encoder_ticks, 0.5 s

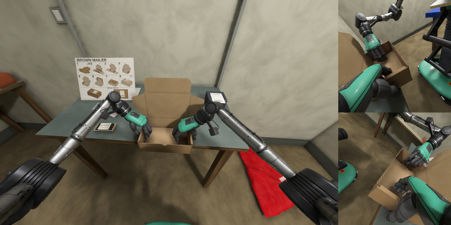R joints 47 28 -43 91 73 -80 -50, 488 -57 820, 0 -3 -100, 1 100 -3, 62, tips 15 7 125, 21 84 125, 4 84 126, -12 85 121, -27 83 111. L joints 47 31 -30 79 84 -99 -62, 482 162 837, -23 -3 -97, 5 100 -4, 5, tips 15 -48 122, 21 -67 125, 4 -68 123, -13 -67 122, -27 -68 109. Torso joints 239. Base. Camera 147 4 1298, 75 4 -66, 4 -100 -1
2584,2369,1560,3078,2882,1136,1476,62,15,7,125,21,84,125,4,84,126,-12,85,121,-27,83,111,2581,2399,1705,2941,3005,923,1345,5,15,-48,122,21,-67,125,4,-68,123,-13,-67,122,-27,-68,109,239,0,0,2048

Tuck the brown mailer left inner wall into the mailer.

2545,2408,1591,3129,2916,1145,1469,47,15,13,125,21,75,125,4,74,126,-12,75,121,-28,91,109,2641,2333,1687,2744,3058,828,1340,0,15,-53,120,21,-61,123,4,-66,123,-12,-65,121,-27,-67,109,239,0,0,2048
